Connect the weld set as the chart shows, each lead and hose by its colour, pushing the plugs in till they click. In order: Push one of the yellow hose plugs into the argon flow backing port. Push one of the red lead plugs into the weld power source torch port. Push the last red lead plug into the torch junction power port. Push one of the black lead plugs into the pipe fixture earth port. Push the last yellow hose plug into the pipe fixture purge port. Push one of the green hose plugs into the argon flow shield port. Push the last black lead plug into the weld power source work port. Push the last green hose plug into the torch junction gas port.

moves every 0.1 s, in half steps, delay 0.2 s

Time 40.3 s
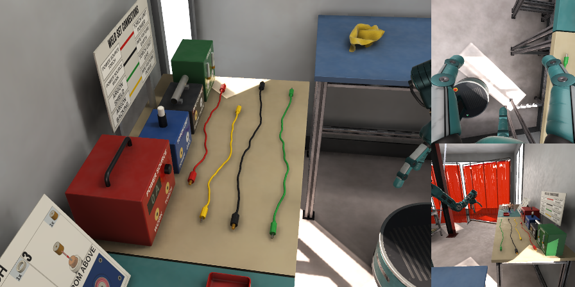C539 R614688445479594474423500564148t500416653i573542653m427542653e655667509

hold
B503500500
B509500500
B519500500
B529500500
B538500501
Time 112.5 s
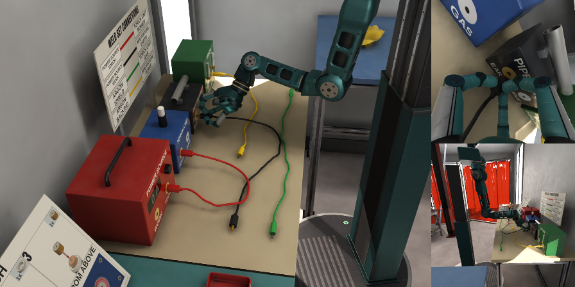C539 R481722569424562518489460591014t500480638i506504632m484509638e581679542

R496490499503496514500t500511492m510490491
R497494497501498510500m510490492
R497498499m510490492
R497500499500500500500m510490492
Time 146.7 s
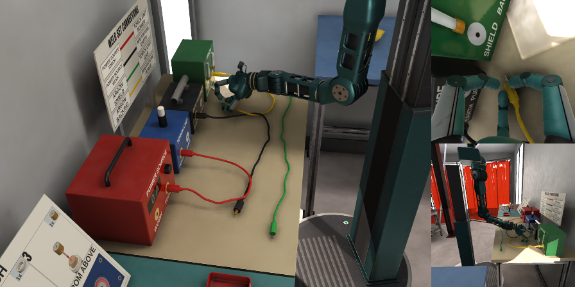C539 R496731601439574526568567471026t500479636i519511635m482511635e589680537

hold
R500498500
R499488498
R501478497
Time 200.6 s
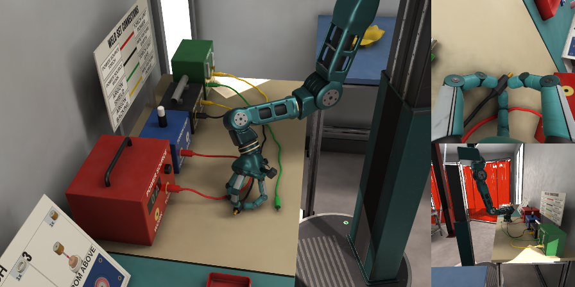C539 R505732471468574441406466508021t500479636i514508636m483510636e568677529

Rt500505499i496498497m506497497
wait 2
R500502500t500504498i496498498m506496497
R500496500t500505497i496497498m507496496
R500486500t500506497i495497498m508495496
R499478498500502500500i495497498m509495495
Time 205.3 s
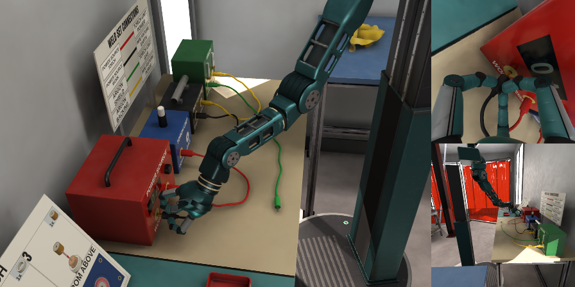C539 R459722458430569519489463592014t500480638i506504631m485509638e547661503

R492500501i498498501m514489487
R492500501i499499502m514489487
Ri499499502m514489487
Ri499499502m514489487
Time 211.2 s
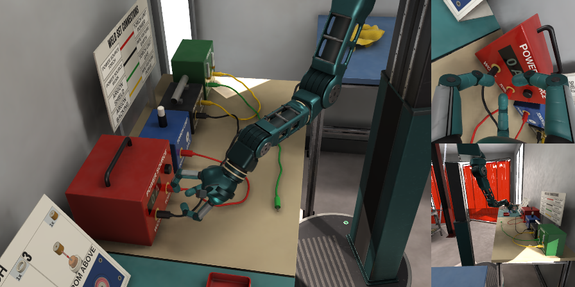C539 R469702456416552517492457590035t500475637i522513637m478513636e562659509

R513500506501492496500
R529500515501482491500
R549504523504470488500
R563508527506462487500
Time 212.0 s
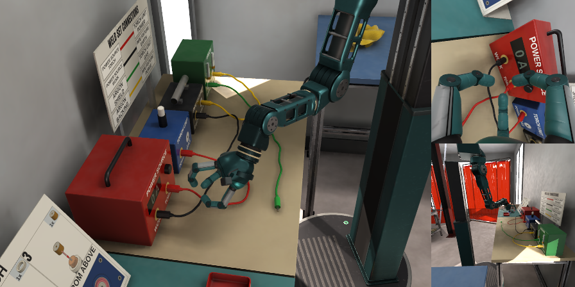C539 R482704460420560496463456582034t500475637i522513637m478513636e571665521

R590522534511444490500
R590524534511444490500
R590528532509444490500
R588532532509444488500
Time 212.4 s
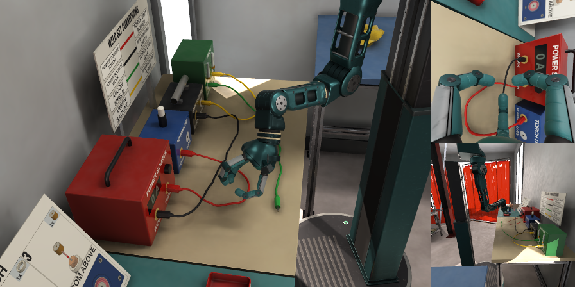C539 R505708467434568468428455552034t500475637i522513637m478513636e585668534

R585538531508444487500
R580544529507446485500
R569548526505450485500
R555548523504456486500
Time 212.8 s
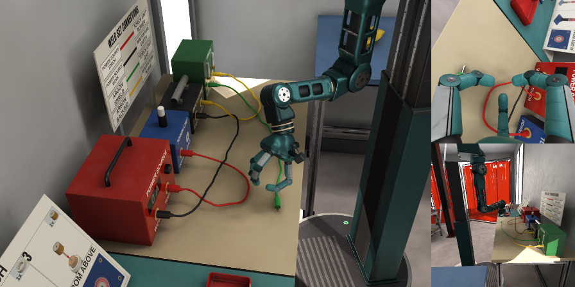C539 R522714472454574451412458521034t500475637i522513637m478513636e590669537

R536544517500466489500
R517536511499476492500
R506522504501486496500
hold
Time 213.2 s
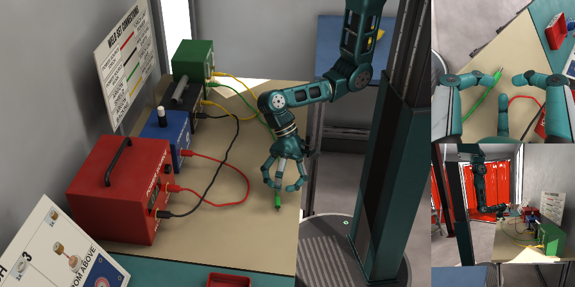C539 R534724477478577441406466491035t500475637i522513637m478513636e590669537

hold
hold
R486506496500502500500
R475516490
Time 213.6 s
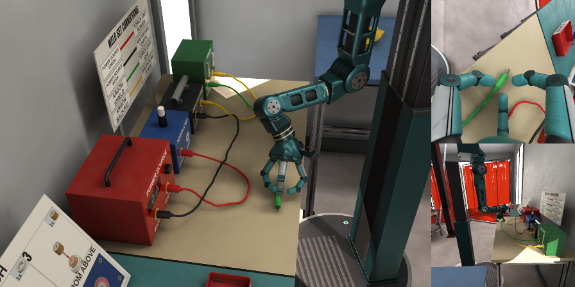C539 R535727477483578440406468485035t500475637i522513637m478513636e588669536

R479522488
R490524489
R497520492
R499514496t500504500i497498500m502499500
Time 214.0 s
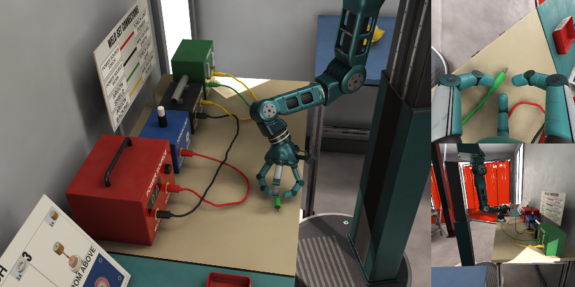C539 R532730475483578440406468486035t500475637i522513637m478513636e584668534

R500508500t500506500i495497500m504498500
R500506500
R500506500t500504500i495497500m504498500
R500508500t500503500i495497500m504498500
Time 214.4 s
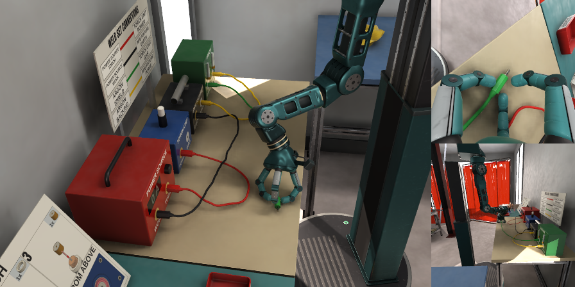C539 R531733475483578440406468486027t500479637i519511637m480511636e583668534

R500510500t500503500i495497500m504498500
R500510500t500503500i495497499m504498500
Rt500498500i495497500m499500501
Ri495497500
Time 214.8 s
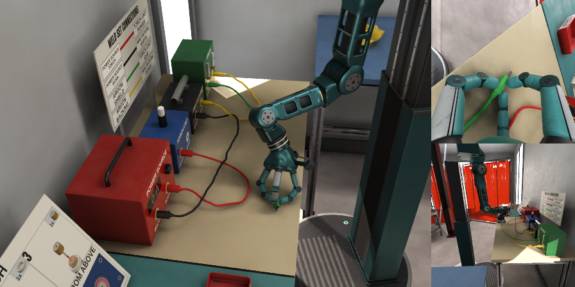C539 R531733475483578440406468486018t500483637i514508637m484509636e583668534

Rt500502498i498499498m502499498
Rt500504498i496498497m505497497
hold
R500510500
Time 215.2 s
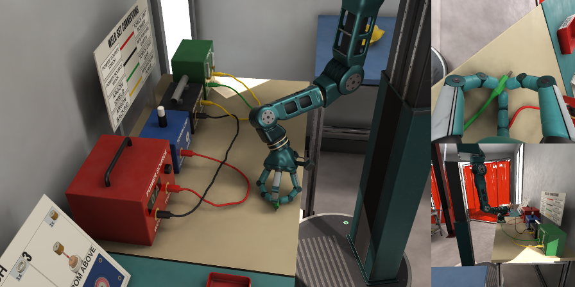C539 R531733475483578439406468486017t500482636i512507636m484509636e583668534

Rt500505498
Rt500505497i496498498m506497497
Rt500506497
Rt500506496i496498498m507496496
hold
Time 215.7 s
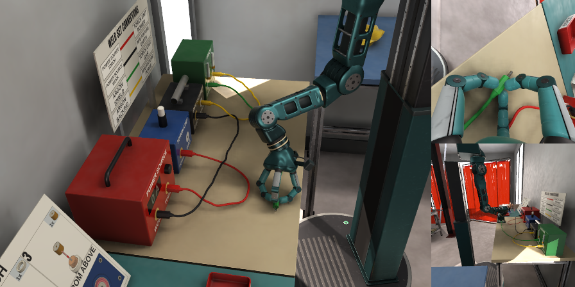C539 R531733475483578440406468486013t500483636i509505633m485509636e583668534

hold
R502504499t500508495i496498500m509495494
R502498499t500509494
R502488499m510494494
R500478500m509494493
R498468505498504501500t500507495i500500502m506495496
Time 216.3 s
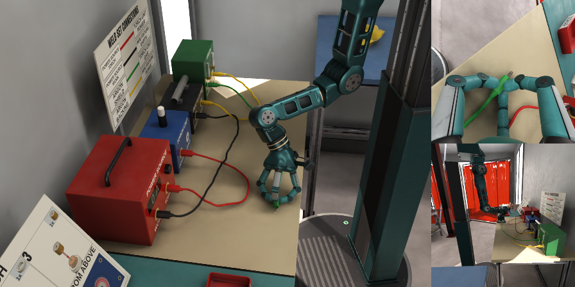C539 R531733475483578440406468486013t500483637i508505633m485508636e583669534

R495460515496510501500m506495495
R482456532497520503500t500508494m506495495
R466458548497530503500m506495495
R454466563498542505500m506495495
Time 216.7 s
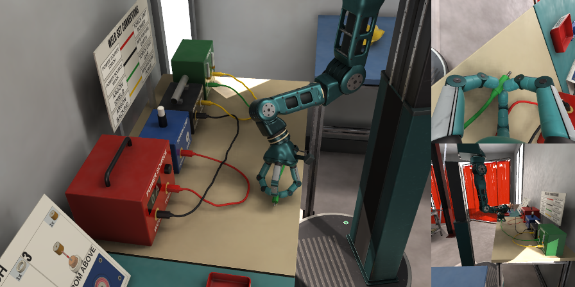C539 R531727476480577440406468489013t500483637i508505635m485508636e585669535

R449472571499548504500t500508493i499499499m507494494
R448480576499552504500t500509493i498498499m508493494
R448486574498552505500t500510492i497498498m509493493
R448492574498552507500i497498499m509493493
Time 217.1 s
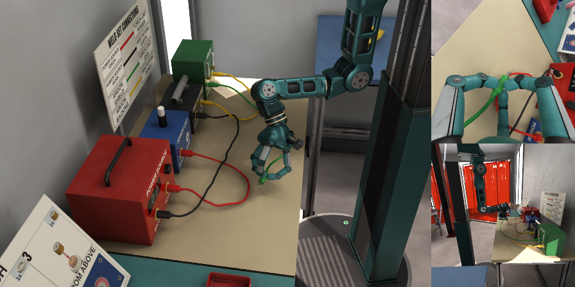C539 R522719489462576446408465515013t500483637i508505635m485508636e591669537

R446494574500554506500m509493493
R446498574499554504500m508492493
R444498575498552505500i498498499m508492493
R442502576496552508500i498498499m508492493
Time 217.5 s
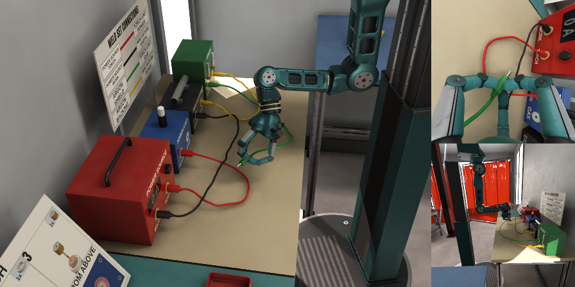C539 R510717505442573464421462549013t500483637i508505635m485508636e595668537

R439504575496552508500i498498499m508492493
R437508573496552506500i498498499m508492493
R436512571496550506500i498498499m508492493
R436516565496546506500m508492493
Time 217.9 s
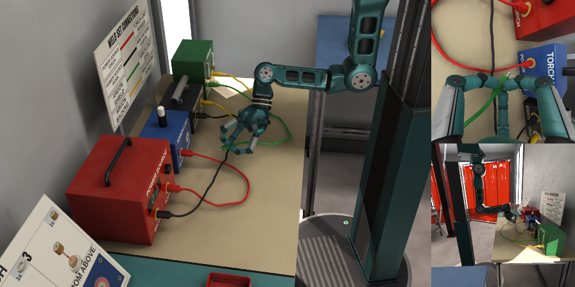C539 R497717522430570486447461575013t500483637i508505635m485508636e594669536

R438518554498540505500i498498500m508492493
R447516536499528504500i499498500m508492493
R458514519501518504500t500510491i499498500m508492493
R477510508i499498500m508491493
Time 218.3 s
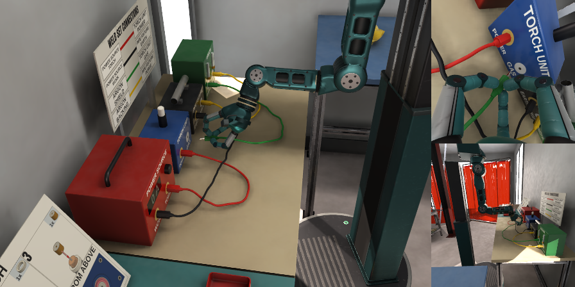C539 R482720537426567510479463590013t500483637i508505635m485508636e585669538

Ri499498500m508491493
R500500500500500500500t500509493i500499500m507492494
Rt500508494i501500500m505493495
R500500500500502500500m505493495
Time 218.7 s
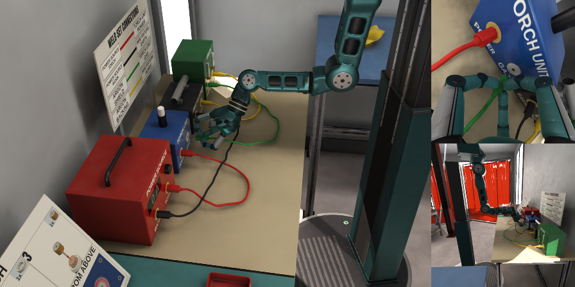C539 R478722539426566515484462591013t500483636i508505635m485508636e583668538

R497500499499504504500i501500501m505493495
R496498499501506510500i500499501m505493495
R496498499502506512500m505493495
R496498499502506512500i500499500m505493495
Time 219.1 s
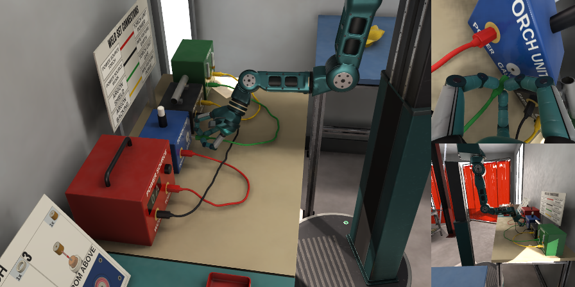C539 R478722539425564516487462591013t500483636i509505635m485509636e584668538

R496498499i500499500m505493495
R497500499501502502500m505493495
Rm505493495
R500500500m505493495
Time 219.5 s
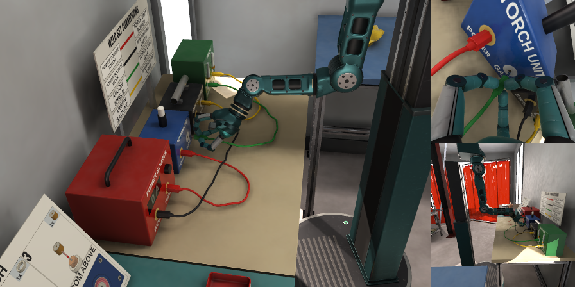C539 R477721539422559520493460591014t500483636i509505636m485509636e585669537

Rm505493495
R496500501500500494500m505493495
R494502502498500488500m505493495
R492502503m505493495
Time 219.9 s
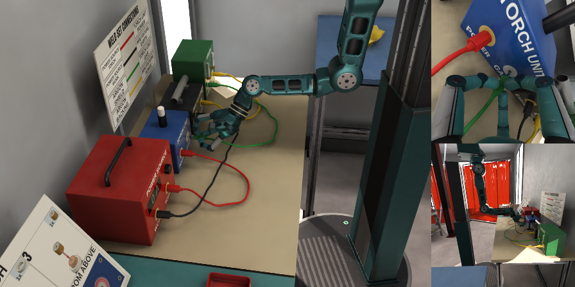C539 R477721539422559520493460591014t500483636i509505636m485509636e585669537

R492504503m505493495
R492500501m505493495
R494498500m505493495
R494500502m505493495
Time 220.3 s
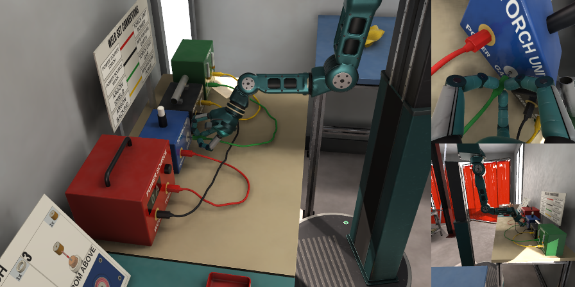C539 R475722540425564519491461592014t500483636i509505636m485509636e582668538

R492500503m505493495
Rm505493495
Rt500509494i499499500m506492495
Rt500509493i498498499m507491494
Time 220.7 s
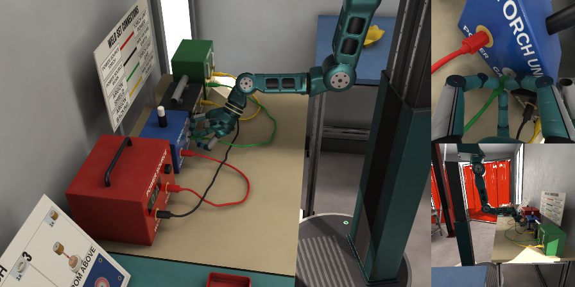C539 R474722540425564519491461592014t500483636i509505636m485509635e580668538

Rt500510492i497497498m508491493
Rt500510493m508491493
R490500501m508491493
R486500503501500502500t500507495i498498499m506493495
R490496501504496518500t500502499i499499500m502497499
R500496500508490533500t500499500i501500500m499500500
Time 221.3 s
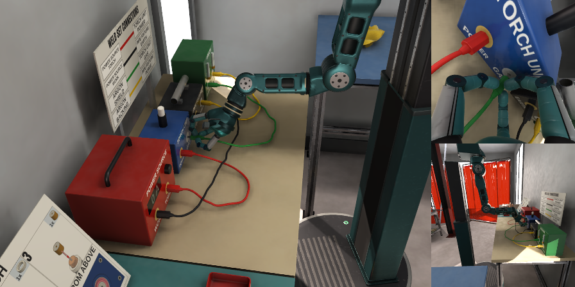C539 R473722540425564519491461592013t500483636i509505635m485509635e579668538

R510496499506492530500t500498500i502501500m499501500
R520498497503496516500t500498500i503502500m498501500
R526500495502498506500t500497500i503502501m498501500
R528502494t500494500i510506501m494504501
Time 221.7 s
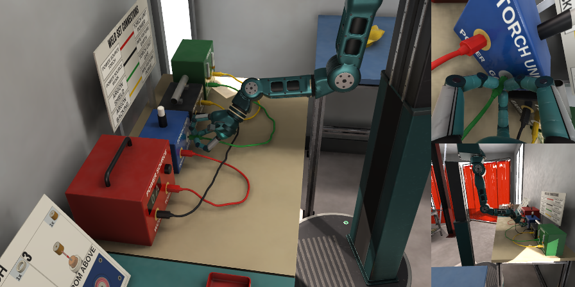C539 R474721540415549518494456590016t500482636i510506635m484509636e586669537

R518502496t500489500i514508501m489506501
Ri513507500
Rt500494501m495503500
Rt500498500
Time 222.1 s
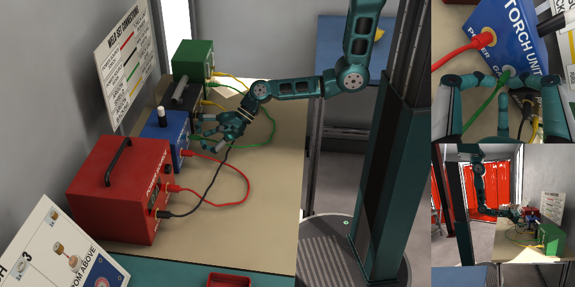C539 R478721539414548517494456589036t500473636i521512636m476514636e590669537

R498502501t500499500i497498500m503498500
R498508501t500505500i492495501m508496500
R496512501t500510500i490494500m510494500
R496510501t500512500i490494500m511494500
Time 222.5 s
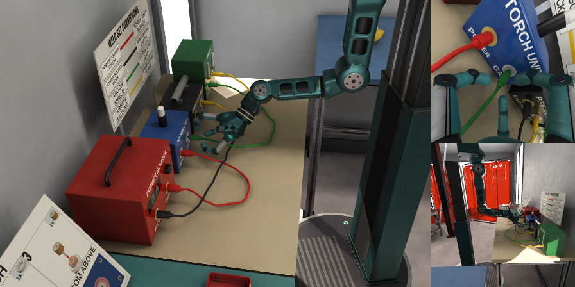C539 R478722539414548517493456589042t500469637i524514636m475515637e590669537

R494502502t500510500i495497500m506496500
R492498503t500508500i496497500m505497500
R492498503t500498499i497498498m503498498
R488500502t500503496i489494494m510494494
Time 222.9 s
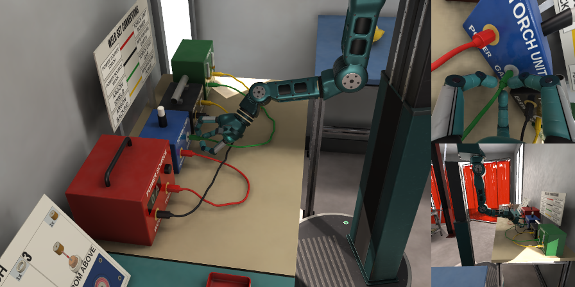C539 R477723539414548517493456589019t500481637i514508637m485509637e589669537

R484498503t500503500i499499500m501500500
R480496503t500504499i497498499m504498498
R474496505m505497497
R469496507
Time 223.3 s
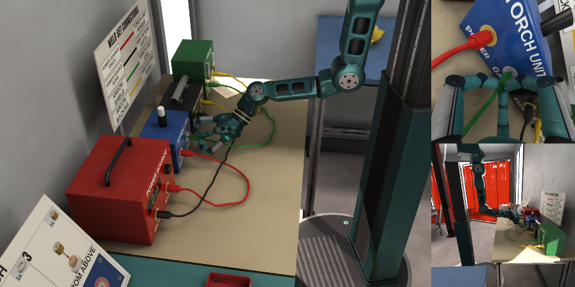C539 R476723540414548517493456589013t500483636i511506635m487507636e586669537

R467498508i498499499
Ri498499499m507496495
R480500505m508495494
Rt500504498i498499499
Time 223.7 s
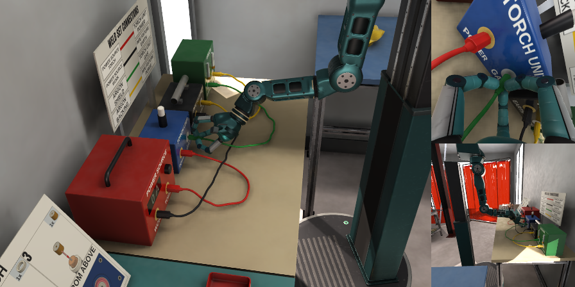C539 R473723540414548517493456589013t500483635i510506634m486508637e584668538

Rt500505498i497499500m509494494
Rt500504498i498499500m507496495
R494498500t500501500i499500500m503498499
R497496499t500499500i501500500m500500499
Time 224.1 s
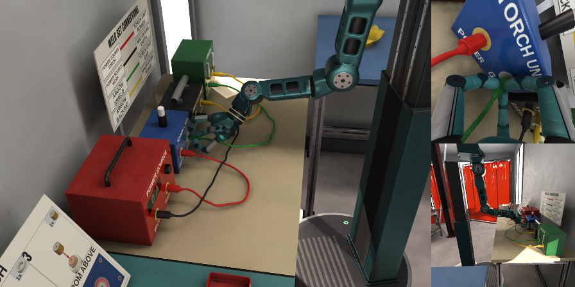C539 R472723540414548517493456589012t500483635i509505634m486508636e582668538

R502492499i501501500m499501500
R508488497t500498500i502501500m498501500
R523492494t500498500i503502500m498501500
R535496492t500494500i507504501m495503500
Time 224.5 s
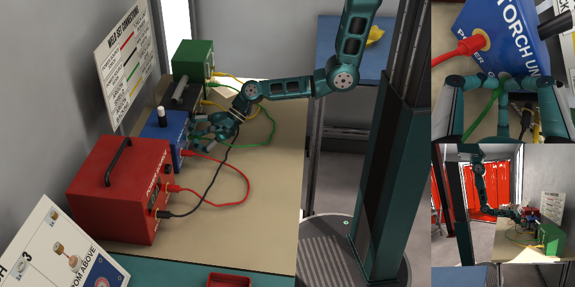C539 R472721540414548517494456589015t500482636i510506634m485509637e584669538

R526498495t500489502i512507502m490506500
Ri513507502
R500500500t500494501
Ri505503501
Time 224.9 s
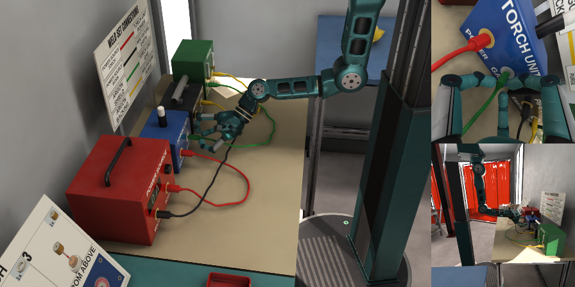C539 R477721539414548517493456589028t500476636i516509634m480512637e589669537

R500502500t500499499i498499501m503498500
R501510502t500505499i492495501m509495500
R501518504t500509499i490494500m511494499
R499516503t500511500i489494500m511494500
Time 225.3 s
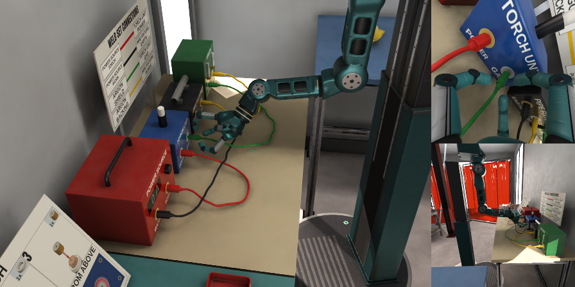C539 R477721539414548517493456589041t500470637i524514636m476514637e589669537

R496506501t500510500i495497500m505497500
R492498501t500509500i495497500m504497500
R490498501t500497499i498499498m502499498
R487498500t500500498i493496496m507496496
